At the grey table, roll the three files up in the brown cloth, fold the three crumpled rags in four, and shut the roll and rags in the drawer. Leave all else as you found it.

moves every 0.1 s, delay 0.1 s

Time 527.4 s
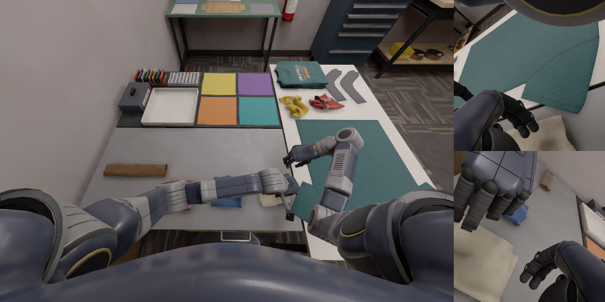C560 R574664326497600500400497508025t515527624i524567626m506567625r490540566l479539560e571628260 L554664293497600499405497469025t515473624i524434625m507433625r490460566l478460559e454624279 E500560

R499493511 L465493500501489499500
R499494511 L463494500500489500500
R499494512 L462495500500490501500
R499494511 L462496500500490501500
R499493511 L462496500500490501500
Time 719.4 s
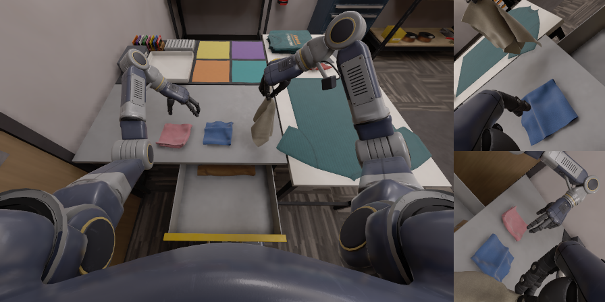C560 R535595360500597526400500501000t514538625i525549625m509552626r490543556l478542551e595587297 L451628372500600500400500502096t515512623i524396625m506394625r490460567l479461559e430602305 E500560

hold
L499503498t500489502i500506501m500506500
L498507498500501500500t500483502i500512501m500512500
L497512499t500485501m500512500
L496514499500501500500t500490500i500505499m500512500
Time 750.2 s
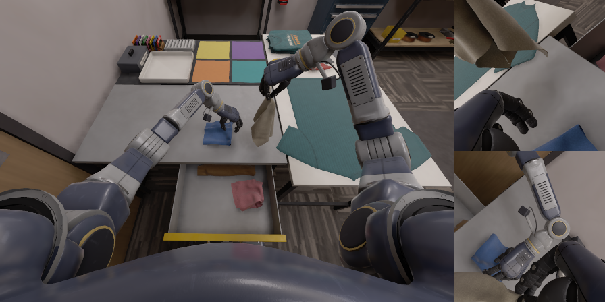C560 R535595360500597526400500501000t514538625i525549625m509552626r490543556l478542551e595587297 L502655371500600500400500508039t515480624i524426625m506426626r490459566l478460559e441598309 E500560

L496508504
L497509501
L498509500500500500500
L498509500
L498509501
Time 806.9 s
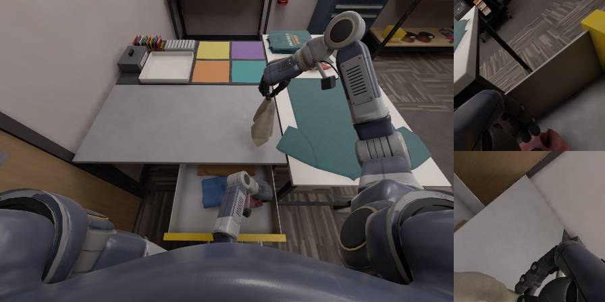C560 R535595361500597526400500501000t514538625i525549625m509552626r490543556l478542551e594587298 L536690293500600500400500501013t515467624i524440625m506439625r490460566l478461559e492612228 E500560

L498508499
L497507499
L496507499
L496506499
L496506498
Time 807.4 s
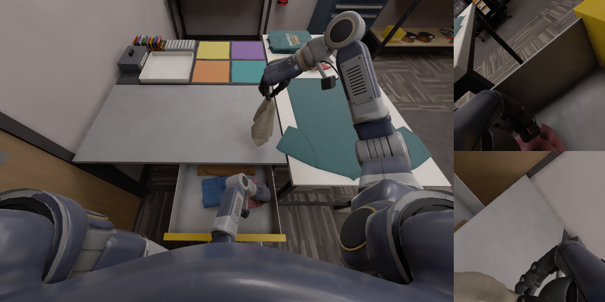C560 R535595361500597526400500501000t514538625i525549625m509552626r490543556l478542551e594587298 L535695293500600500400500501013t515467624i524440625m506439625r490460566l478461559e490614229 E500560

L496506498
L496505498
L495505498
L494503498
L493501498
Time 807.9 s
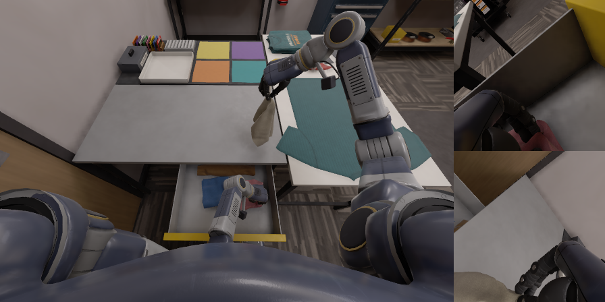C560 R535595361500597526400500501000t514538625i525549625m509552626r490543556l478542551e594587298 L533698292500600500400500501013t515467624i524439625m506439625r490460566l478461559e489615229 E500560

L492500497
L492500496
L493500497
L492500497
L492500497e500500498
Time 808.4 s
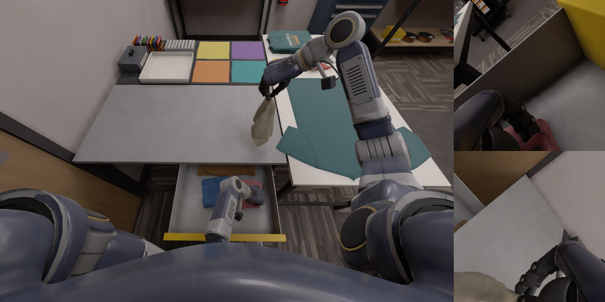C560 R535595361500597526400500501000t514538625i525549625m509552626r490543556l478542551e594587298 L529698291500600500400500501013t515467624i524439625m506439625r490460566l478461559e487616227 E500560

L492500497
L494500497
L495500498
hold
hold
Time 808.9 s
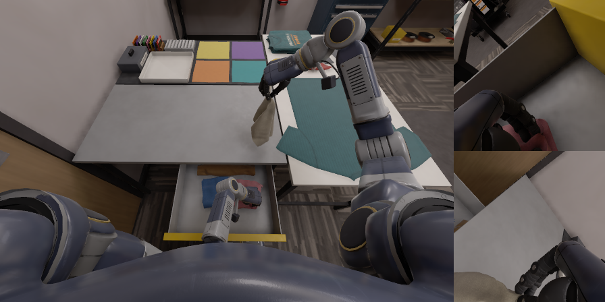C560 R535595361500597526400500501000t514538625i525549625m509552626r490543556l478542551e594587298 L526698290500600500400500501013t515467624i524439625m506439625r490460566l478461559e486616226 E500560

hold
L499500499t500508500i500491500m500492500
L498500499t500516500i500483500m500483500
hold
L498499499t500509500m500492500
L498499499i500498500
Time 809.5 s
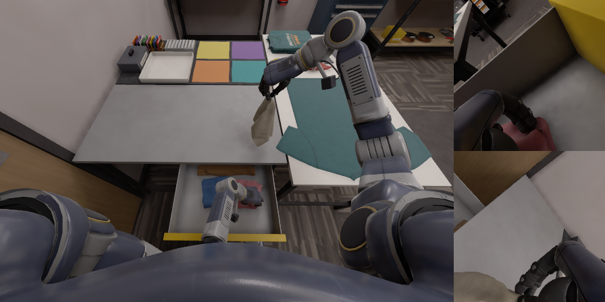C560 R535595361500597526400500501000t514538625i525549625m509552626r490543556l478542551e594587298 L526698290500600500400500501043t515481624i524424625m506424625r490460566l478461559e486617226 E500560

L498499499
L498500499
L498500499
hold
hold
hold
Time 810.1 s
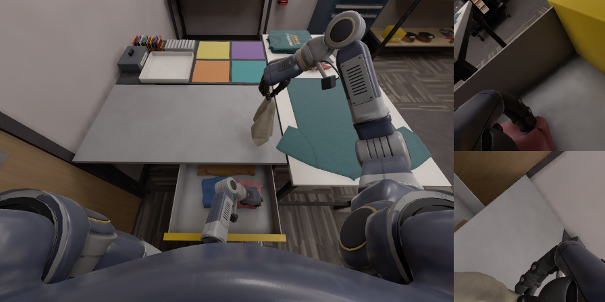C560 R535595361500597526400500501000t514538625i525549625m509552626r490543556l478542551e594587298 L525698290500600500400500501046t515484625i524423625m506423625r490460566l478461559e485617226 E500560

hold
Le493504500
Le479512500
Le469518501
Le466519503
L499499500e466517506
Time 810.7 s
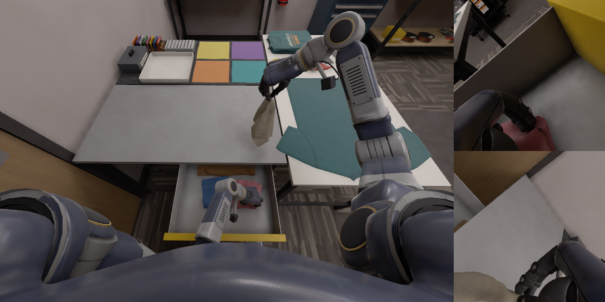C560 R535595361500597526400500501000t514538625i525549625m509552626r490543556l478542551e594587298 L525698290500600500400500501046t515484625i524423625m506423625r490460566l478461559e477621226 E500560

Le466515510
Le466514512
L499499499e474510510
L499496499e487504505
L499492499e496500500
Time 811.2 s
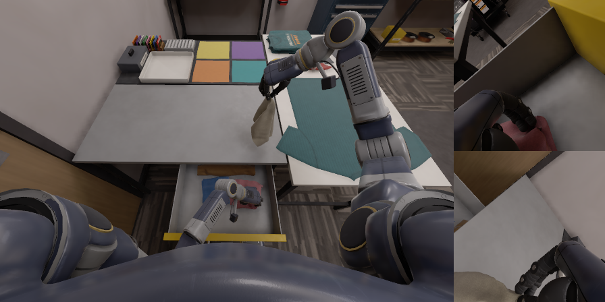C560 R535595361500597526400500501000t514538625i525549625m509552626r490543556l478542551e595587298 L525698290500600500400500501046t515484625i524423625m506423625r490460566l478461559e460629230 E500560

L499489498
L499488499
L499487499
L499487500
L498487500
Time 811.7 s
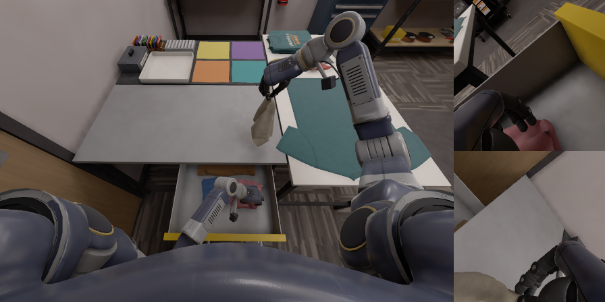C560 R535595361500597526400500501000t514538625i525549625m509552626r490543556l478542551e595587298 L525692290500600500400500501046t515484625i524423625m506423625r490460566l478461559e459629230 E500560

L493485502
L487482505
L482480508
L479479509
L478479510e497501503
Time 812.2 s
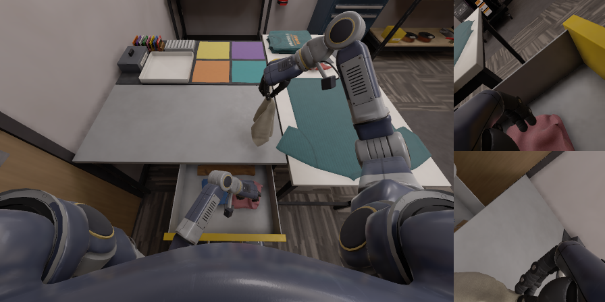C560 R535595361500597526400500501000t514538625i525549625m509552626r490543556l478542551e595587298 L519682293500600500400500501046t515484625i524423625m506423625r490460566l478461559e457629230 E500560

L479479509e498501504
L479479509
L479479509
L477480510
L475482510
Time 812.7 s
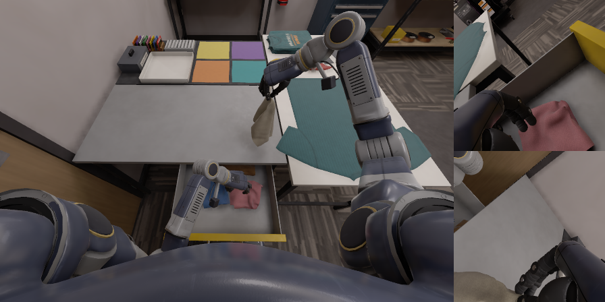C560 R535595361500597526400500501000t514538625i525549625m509552626r490543556l478542551e595587298 L508671299500600500400500501046t515484625i524423625m506423625r490460566l478461559e455630232 E500560

L473484511
L470487512
L468489512
L467489512
L467489513
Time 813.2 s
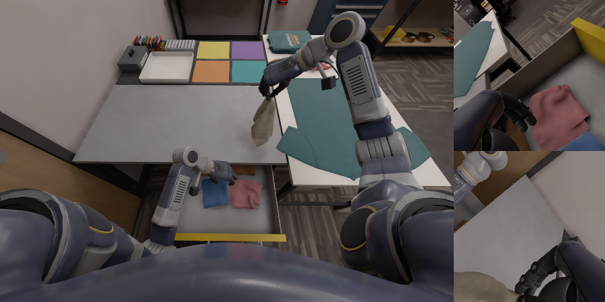C560 R535595361500597526400500501000t514538625i525549625m509552626r490543556l478542551e595587298 L492663306500600500400500501046t515484625i524423625m506423625r490460566l478461559e448632239 E500560

L468489513
L468489512e470499518
L468489512
L471490511
L478492509
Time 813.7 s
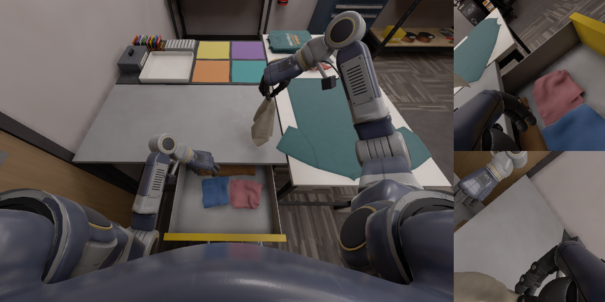C560 R535595361500597526400500501000t514538625i525549625m509552626r490543556l478542551e595587298 L474656314500600500400500501046t515484625i524423625m506423625r490460566l478461559e434632248 E500560

L487495505
L495498501
hold
hold
R498499498 L499499500t500494500i500505500m500505500
